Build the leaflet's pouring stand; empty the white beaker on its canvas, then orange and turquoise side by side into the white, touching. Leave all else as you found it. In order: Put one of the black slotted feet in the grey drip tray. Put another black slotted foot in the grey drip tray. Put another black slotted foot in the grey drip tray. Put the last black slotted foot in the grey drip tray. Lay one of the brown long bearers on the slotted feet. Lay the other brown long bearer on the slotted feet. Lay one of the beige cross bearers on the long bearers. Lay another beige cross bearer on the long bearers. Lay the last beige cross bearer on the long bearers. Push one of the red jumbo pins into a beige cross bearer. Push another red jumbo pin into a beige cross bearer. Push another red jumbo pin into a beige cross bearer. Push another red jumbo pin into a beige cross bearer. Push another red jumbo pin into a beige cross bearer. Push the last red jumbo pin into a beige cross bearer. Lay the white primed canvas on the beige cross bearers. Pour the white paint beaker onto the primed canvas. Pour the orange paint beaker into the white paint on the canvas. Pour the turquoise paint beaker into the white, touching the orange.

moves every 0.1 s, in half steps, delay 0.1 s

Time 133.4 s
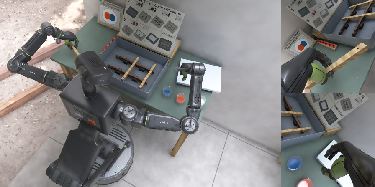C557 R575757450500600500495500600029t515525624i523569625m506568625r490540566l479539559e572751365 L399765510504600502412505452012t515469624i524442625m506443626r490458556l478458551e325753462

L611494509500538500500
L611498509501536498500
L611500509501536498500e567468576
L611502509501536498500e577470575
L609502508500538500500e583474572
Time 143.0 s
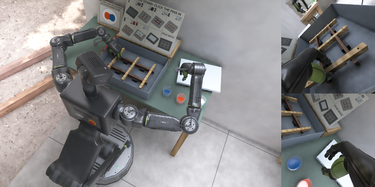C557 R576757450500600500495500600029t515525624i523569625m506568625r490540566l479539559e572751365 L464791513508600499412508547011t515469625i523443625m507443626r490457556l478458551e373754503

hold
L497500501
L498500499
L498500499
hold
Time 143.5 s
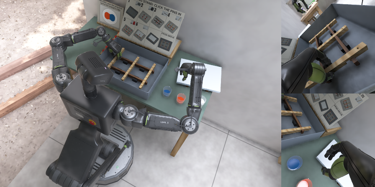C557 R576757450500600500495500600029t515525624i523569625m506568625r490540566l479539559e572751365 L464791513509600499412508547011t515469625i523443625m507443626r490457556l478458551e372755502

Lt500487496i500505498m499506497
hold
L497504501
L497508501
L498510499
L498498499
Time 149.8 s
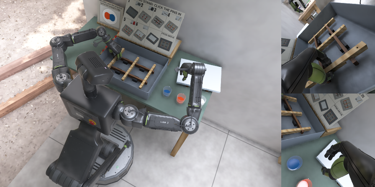C557 R576757450500600500495500600029t515525624i523569625m506568625r490540566l479539559e572751365 L464791512506600502412505548011t515469624i524442625m507442626r490457556l478458551e372755502

L492496486
L492500486
L493502491
L496500495
hold
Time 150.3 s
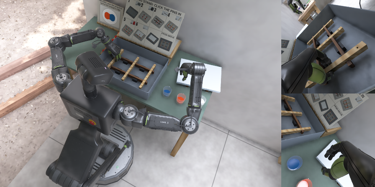C557 R576757450500600500495500600029t515525624i523569625m506568625r490540566l479539559e572751365 L462791509506600502412505548011t515468624i524442625m507442626r490457556l478458551e370755502

hold
hold
L497502498
L497506498
L498508499
L498508499
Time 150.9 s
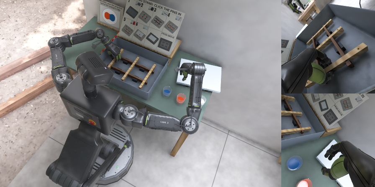C557 R576757450500600500495500600029t515525624i523569625m506568625r490540566l479539559e572751365 L462793509507600502412505548011t515468624i524442625m507442626r490457556l478458551e370755502

L498510499
L498498499
hold
L498496499
hold
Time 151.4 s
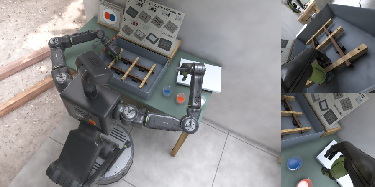C557 R576757450500600500495500600029t515525624i523569625m506568625r490540566l479539559e572751365 L462793509506600502412505548011t515468624i524442625m507442626r490457556l478458551e370756502

hold
hold
L497500501490500506500
L498500503481500512500
L502500504486500508500
L504500505
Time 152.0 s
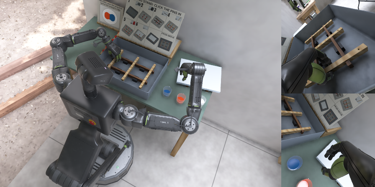C557 R576757450500600500495500600029t515525624i523569625m506568625r490540566l479539559e572751365 L462793510501600493412504547011t515468624i524442625m507442626r490457556l478458551e374756503

L502500501
L499498497500500500500
L496498500
L492498502
L493498500
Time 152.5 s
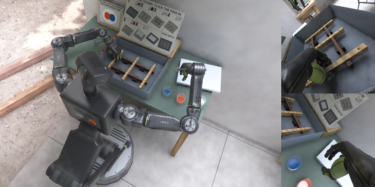C557 R576757450500600500495500600029t515525624i523569625m506568625r490540566l479539559e572751365 L462793510501600492412505547011t516468624i524442625m507442626r490457556l478458551e374756503

L499498497
hold
hold
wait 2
L499500497
L499504497
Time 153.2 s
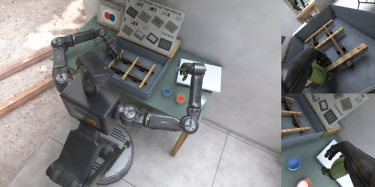C557 R576757450500600500495500600029t515525624i523569625m506568625r490540566l479539559e572751365 L462793510501600492412504547011t516468624i524442625m507442626r490457556l478458551e374756503

L498504496
L497502498
L498500499
hold
Lt500488497m499507497
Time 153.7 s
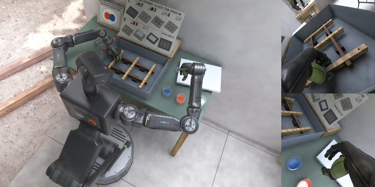C557 R576757450500600500495500600029t515525624i523569625m506568625r490540566l479539559e572751365 L462794510501600492412504547011t516468624i524442625m507442626r490457556l478458551e374757503

hold
Lt500494498i499503499m499503498
Lt501500500i500499500m501500500
Lt500502500i500498500m500498500
Lt500504500i500496500m500496500
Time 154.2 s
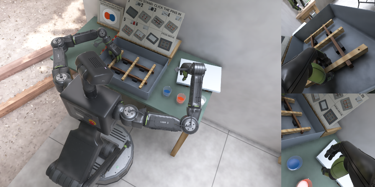C557 R576757450500600500495500600029t515525624i523569625m506568625r490540566l479539559e572751365 L462794510501600492412504547014t516470624i524440625m507441626r490457556l478458551e374757503

Lt500507500i500492500m500488500r500501502l500501501
Lm500491500r500501504l501503503
Lt500502500i500495500l500501504
Lt500499500m499500499r500501506l500501503
L498492499l500499504
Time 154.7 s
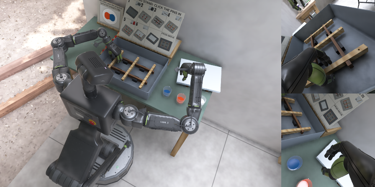C557 R576757450500600500495500600029t515525624i523569625m506568625r490540566l479539559e572751365 L462794510501600492412504547028t515475624i524432625m507432625r490459562l478460555e374757503

L498478499501498498500r500501505l501501504
L498460499501494498500r500500502l501501504
L497442498500490500500r500500502
L497426498502482501500e495458497
L498412499503474499500
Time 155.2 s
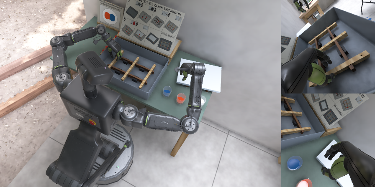C557 R576757450500600500495500600029t515525624i523569625m506568625r490540566l479539559e572752365 L462780510502600494408504538028t515475624i524432625m506432625r490459566l479461560e373751502

L497410498501472498500
L497422498500476500500
L497442498500482500500
L498460499501486498500
L497482501501490498500
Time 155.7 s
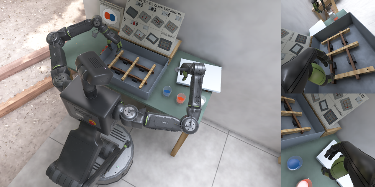C557 R576757450500600500495500600029t515525624i523569625m506568625r490540566l479539559e572752365 L462765509504600495402505521028t515475624i524432625m506432625r490459566l479461560e371743501

L498504499500492500500
L498512499
L498508499500498500500
hold
hold
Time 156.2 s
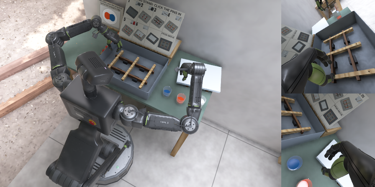C557 R576757450500600500495500600029t515525624i523569625m506568625r490540566l479539559e572752365 L463766509504600495402505517028t515475624i524432625m506432625r490459566l479461560e370743501

hold
Rt500499501i501503501m500501501
Rt500485502i501519500m500511501r500500504l500500501
Rt498464498i500541494m500526500r498509529l501500516
Rt499450487i497549485m499549489r495543547l497520541
Rt500456482i497540482m498545486r494577536l492562538
Rt500473483m498533484r497575509l489582506
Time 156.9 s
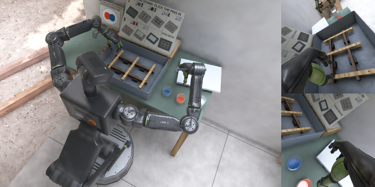C557 R576757450500600500495500600096t514475616i522621613m505615618r485582615l475561602e572752365 L462766509504600495402505517028t515475624i524432625m506432625r490459566l479461560e370743501

Rt501489490r502546491l495559486
Rr503519491l499525483
Rr502508495l501507493
Rl500504496 Lt500501500i500498501
Lt499509501i499489502m499507496
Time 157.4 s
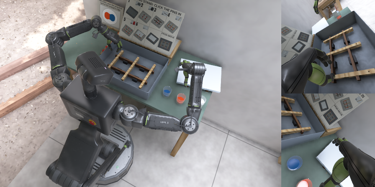C557 R576757450500600500495500600096t515464606i521629607m504630608r487630605l470624585e572752365 L462766509504600495402505517029t515475624i524430626m506432625r490459566l479461560e370743501

Rl500502498 Lt499522502i496476502m499521478
Lt500531500i494469499m500523462
Rl500501499 Lt501528497i494475496m500512461
Lm501503474
Lt500507498i497495498
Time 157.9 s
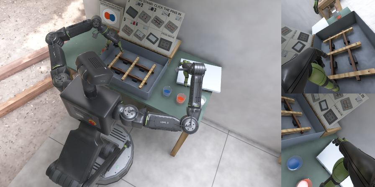C557 R576757450500600500495500600096t515464606i521629607m504630608r487631604l469625583e572752365 L462766509504600495402505517070t515510624i517395624m506455579r490459566l479461560e370743501

Lm500501495
Li499500500m500501498
R492498502t500501501i500499500r500497503l501497503 L496492500500498500500t500489501i500510501
R479498508500498500500t500504503i500498501m500499500 L495478501500492500500i500512501
R461496519500494500500t500501501i499500500m499500500 L486468508503486499500t500486501i500514501e488482493
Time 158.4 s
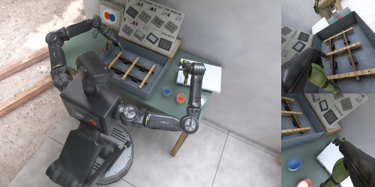C557 R574758451500600500495500600096t515465607i521628608m504630608r487628607l470622586e572752366 L462765510504600495401504515058t515503624i515405625m506456575r490459566l479461560e370743501

R442496528500492500500t500503502i500499501m500499500 L474462520503478499500t500488500i500512500e479476488
R426496535502490501500t500505504i500497502m500498501 L458466536501472498500t500487500i500512500
R415498543502488501500t500506504 L441474553501468498500t500488500i500510500
R407498548502488501500t500505503i500497502m500498501 L430488564503464499500t500489500i500512500
R403498550500488500500t500497499i500503499m500502500 L427502569502462501500t500490500i500512500
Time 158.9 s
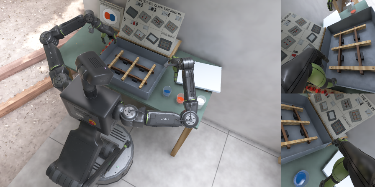C557 R555757462499600501485499599096t515471612i521625610m504627609r487628607l470622586e573751377 L451758521506600498401505489030t515485625i515423626m506456574r490459566l479461560e361740496

R404498548500488500500t500499500i500501500m500501500 L434520561502464501500t500491500i500506500
R405498547501488503500t500497498i500502499m500501500e493490568 L447536548503466499500t500501500
R407496548501486503500t500502501i500498501m500499501e489484566 L463554532504466500500t500497499i500507498m500500499r500500499l500500499
R407496548502486501500t500498499i500499501m500498502l500499502e484486574 L481570517503468502500t500496500i500503500m501500500r500501500l501500500e469516482
R407498548502488501500t500498499e479492580 L493578505502470501500t500496499i500503499l501500500
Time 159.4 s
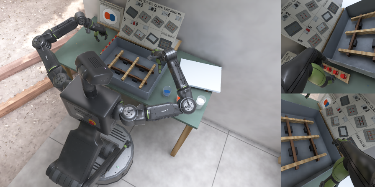C557 R529757475499600501473499596096t515470611i521626610m504628610r487628607l470622587e570748396 L438770533505600501410505458017t515477624i515433625m506457574r490460566l479461559e351745491

R407500548502488501500l500501500e474494580 L498576499503474499500t501493499i501506499m500500498r500500498l500500498
R407502548502488501500e470490575 L499564497502482501500t500499500i500501500m499500500r500499500l499500500
R407504548503486502500e465488572 L501544498502492501500t500496500i500503500m499500499r500499499l500500499
R408510546502486504500e460494572 L501524498500496500500t499502501i499495501m500500502r500500501l500500501
R409514544501486503500 Lm500500501
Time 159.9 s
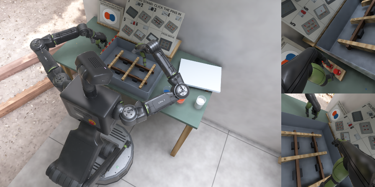C557 R501759490497600501461498592096t515467610i521626610m504627611r487628607l470621588e562746417 L438785533504600503417505445013t515473624i516434625m506457574r490460565l479461559e348749489

R411524545502484501500 Ll500500501
R415536543503484502500
R424550539502484504500
R434564533501482503500
R451572525502484501500
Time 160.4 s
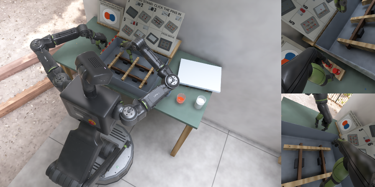C557 R480773501496600501446497584096t515467610i521626610m504627611r487628607l470621588e550751433 L438785533504600503417505445015t515475625i515432625m506457574r490460566l479461559e348749489

R470570512503488502500
R486558504502490501500
R496542500502494501500
R500524500
L499498497
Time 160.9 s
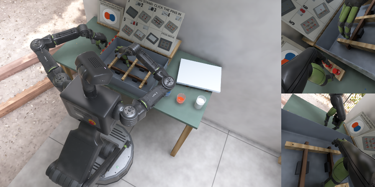C557 R477785503495600502442495581096t515467610i521626610m504627611r487628607l470621588e549760434 L438785533504600503417505445015t515475625i515432625m506457574r490460566l479461559e348749489

R502500497
hold
hold
L501498498
hold
R504496498 L504498498
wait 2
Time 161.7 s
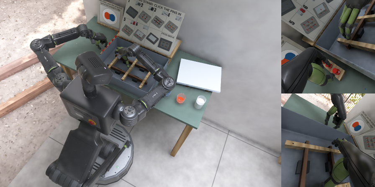C557 R478785503495600502442495581096t515467610i521626610m504627611r487628607l470621588e549760434 L438785533504600503417505445015t515475625i515432625m506457574r490460566l479461559e348749490

R502498497500498500500
hold
L501500498
L501510498
L500522500
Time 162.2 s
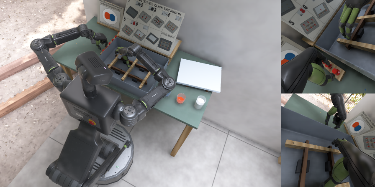C557 R478785503495600502441495581096t515467610i521626610m504627611r487628607l470621588e549760434 L438786533504600503417505445015t515475625i515432625m506457574r490460566l479461559e348749490

L500530500
L498536499
L499532497
L501524498
L501512498
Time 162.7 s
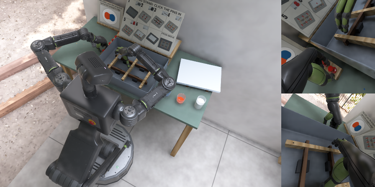C557 R478785503495600502441495581096t515467610i521626610m504627611r487628607l470621588e549760434 L438794533504600503417505445015t515475625i515432625m506457574r490460566l479461559e347752489

hold
hold
L502496497t500494500i500505500
hold
Lt500494500i500505500
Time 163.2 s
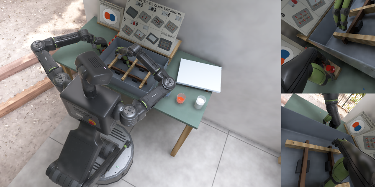C557 R478785503495600502441495581096t515467610i521626610m504627611r487628607l470621588e549760434 L438795533504600503417505445010t515471625i515435626m506457574r490460566l479461559e347752489

Lt500495500i500505500
Lt500495500i500505500
Lt500495500i500506500
Lt500495500i501506500
Lt500497499i500503499
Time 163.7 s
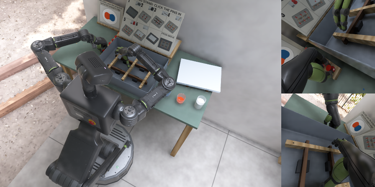C557 R478785503495600502441495581096t515467610i521626610m504627611r487628607l470621588e549760434 L438795533504600503417505445002t515465625i515440626m506457574r490460566l479461559e347752489

R501500498 L501496498t501495498i501506498m500500498r500500498l500500498
R501510498 L501482498m500500497r500500497l501500497
R501522498e502510497 L501464498502502501500t501492498i501507498m500500497
R502526497e502508497 L499440497500510500500m500500497r500500497l501499498
R502524497501500503500 L500420496500516500500i501507498m500500497r500500497l500499498
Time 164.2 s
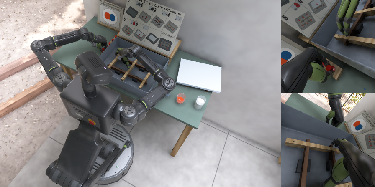C557 R478790503495600502441495581096t515467610i521626610m504627611r487628607l470621588e549762433 L438786533505600502414505449000t515464625i516442626m506456570r490460562l479460556e348750489

R499522497 L502410492500522500500m500500497
R499516497 L504408486500526500500m500500497r500499498l500499498
R501512498 L510420464500528500500e510472503
R501514498 L517436440500530500500
R502518497 L522454415500532500500
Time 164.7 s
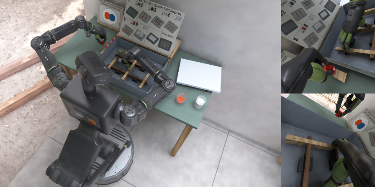C557 R478793503494600502441495581096t515465608i521626610m504627611r487628607l470621588e550764433 L440767526505600502405505469000t515464625i516442626m506456567r491459560l479459554e350744491

R502522497 L528472401500534500500
R502526497t500503502 L530488393500532500500
R505530496t500504503 L530498393499530502500
R505530496 L528506396499530502500
R505530496 L527516402498530499500
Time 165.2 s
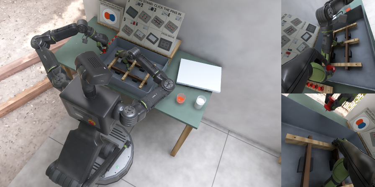C557 R478794503495600501441496581096t515464607i521626610m504629610r487628607l470621588e549764433 L447764498505600501400505498000t515464625i516442626m506456567r491459560l479459554e352742492

Rt500505504m500498502 L521526424498526499500e505500503
Rt501506505m500497503 L516534449497522501500
L510544476497518501500
Rt501507506m501496503 L505554491500516500500
Rt501508506 L502548501500510500500
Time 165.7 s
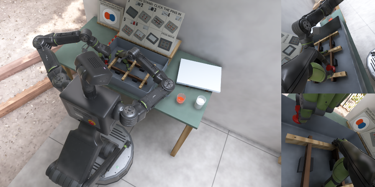C557 R478793503495600502441496581096t515464607i521626610m504629610r487628607l470621588e549764433 L450775486505600499402505518000t515464625i516442626m506456567r491459560l479459554e353745493

Rt501509507 L503536502500504500500
Rm500496503 L503518502500502500500
Rt501510508m500495504
hold
hold
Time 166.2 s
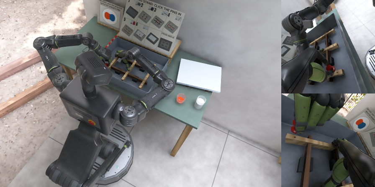C557 R478793503495600502441496581096t515464607i521626610m504628611r487628607l470622588e549764433 L450780486505600499402505521000t515464625i516442626m506456567r491459560l479459554e353748493

Rm500494503 L502500501
Rt500511508
L503502502
Rt500512508
Rm501494503
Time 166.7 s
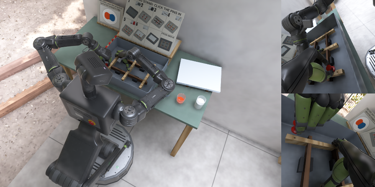C557 R478793503495600502441496581096t515464607i521626610m504628611r487628607l470622588e549764433 L450780486505600499402505521000t515464625i516442626m506456567r491459560l479459554e353748493

hold
hold
R505534496 L502510501
R505536496502500504500t501513509 L500520500
Rm501493504 L500524500502500501500
L502522501
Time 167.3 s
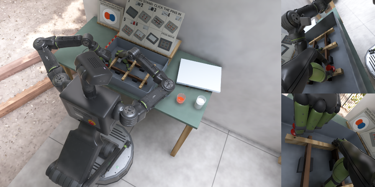C557 R478793503496600502441496581096t515464607i521626610m504628611r487628607l470622588e549764433 L450784486505600500402505521000t515464625i516442626m506456567r491459560l479459554e352749492

L502518501
L501514503
Rt500514509m500493504 L502510501
L503510502
hold
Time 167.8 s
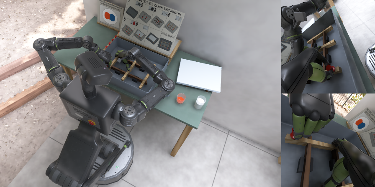C557 R478793503496600502441496581096t514465607i521626610m504628611r487628607l470622588e549764433 L450787486505600500402505521000t515464625i516442626m506456567r491459560l479459554e351750492

Rm501492504
hold
Rt502514509
L502506501t501491497i502509497r499499499
Rt502514510 L502512501t501485495i502514495m500500499
L503518499t501481493i503518493m500499498r499499498l500500499
Rm501491505 L503518499t502482494i503519493m500500497r500499498l500499498
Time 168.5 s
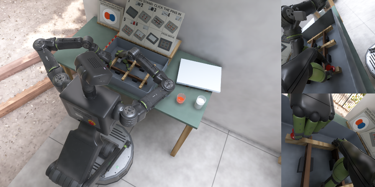C557 R478793503496600502441496581096t514465607i521626610m504628611r487628607l470622588e549764433 L450787487505600500402505521000t515463624i516442626m506456567r490458559l479459554e351751492

L501518498m500500497r500499498
L502522501i503518493m500499498r500499498
Rm501490504 L502522501
L500522500
L501522498
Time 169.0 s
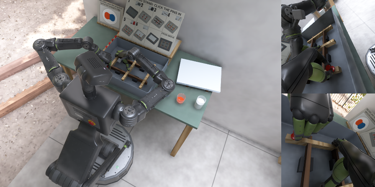C557 R478793503496600502441496581096t515465607i521626610m504628611r487628607l470622588e549764433 L450788487506600501402506520000t514463624i516443625m506455563r490457556l478458551e351751492

L501524498
hold
L502520501
L502520501
hold
hold
